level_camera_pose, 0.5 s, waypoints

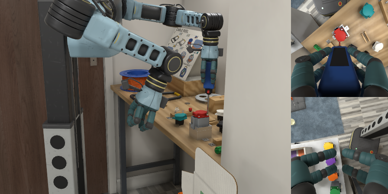R -37 379 980, -43 90 -8, -17 0 98, 9, tips 19 -13 109, 19 12 109, -19 13 109, -19 -13 109. L 246 327 1397, -1 100 -1, 26 1 97, 31, tips 19 24 130, 19 -24 130, -19 -25 130, -19 26 131. Base. Camera 575, 0 28 96, 100 1 0
R491595495457590492483500598009t500500500i500500500m500500500r500500500 L562582599499600499526501597031t500500500i500500500m500500500r500500500 B500500500

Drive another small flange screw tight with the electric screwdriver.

L561583599500600500526500597017t499477491i504536481m504538480r504461481
